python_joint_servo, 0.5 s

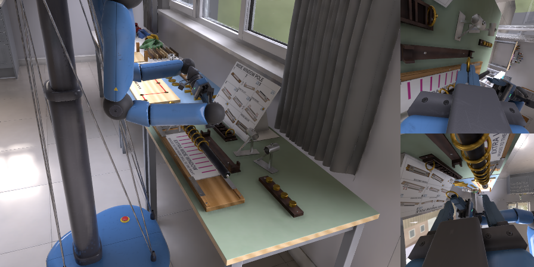R joints 21 -13 106 62 -96 83, 387 -122 197, 23 85 -48, -97 20 -11, 64. L joints -7 -2 98 48 -75 9, 475 7 181, 23 -75 -61, -1 -63 77, 6. Torso joints 763. Base. Camera -132 -1263 781, 36 81 -46, 92 -38 4
right.servo_j([0.360, -0.226, 1.844, 1.077, -1.681, 1.441])
right.gripper.move(0.064)
left.servo_j([-0.119, -0.032, 1.702, 0.843, -1.308, 0.152])
left.gripper.move(0.006)
torso.move(0.763)
base.move(0.000, 0.000, 0.000)

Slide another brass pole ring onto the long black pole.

right.servo_j([0.373, -0.123, 1.484, 1.514, -1.720, 1.341])
left.servo_j([-0.112, -0.138, 1.536, 1.524, -1.233, -0.170])
left.gripper.move(0.000)
